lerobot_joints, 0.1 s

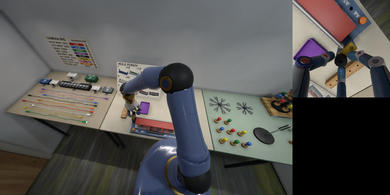R joints -28 36 25 105 -23 46 -40, 374 325 122, 1 -5 -100, -26 96 -5, 31, tips 0 -23 147, 20 12 147, -20 12 147. Torso joints 572. Base. Camera 14 165 790, 61 11 -79, 18 -98 0
{"j1.pos": -28.2, "j2.pos": 36.3, "j3.pos": 24.5, "j4.pos": 104.6, "j5.pos": -23.0, "j6.pos": 46.0, "j7.pos": -39.6, "grip.pos": 22, "thumb_x.pos": 0.0, "thumb_y.pos": -23.5, "thumb_z.pos": 146.8, "index_x.pos": 20.3, "index_y.pos": 11.8, "index_z.pos": 147.1, "middle_x.pos": -19.8, "middle_y.pos": 12.2, "middle_z.pos": 146.9, "t1.pos": 572.3, "forward.pos": 0.0, "left.pos": 0.0, "turn_left.pos": 0.0}

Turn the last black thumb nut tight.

{"j1.pos": -23.6, "j2.pos": 37.4, "j3.pos": 31.0, "j4.pos": 105.6, "j5.pos": -29.3, "j6.pos": 46.4, "j7.pos": -62.9, "grip.pos": 22, "thumb_x.pos": 0.0, "thumb_y.pos": -23.5, "thumb_z.pos": 146.8, "index_x.pos": 21.0, "index_y.pos": 11.3, "index_z.pos": 147.1, "middle_x.pos": -19.6, "middle_y.pos": 12.3, "middle_z.pos": 146.8, "t1.pos": 572.4, "forward.pos": 0.1, "left.pos": -0.2, "turn_left.pos": 0.0}
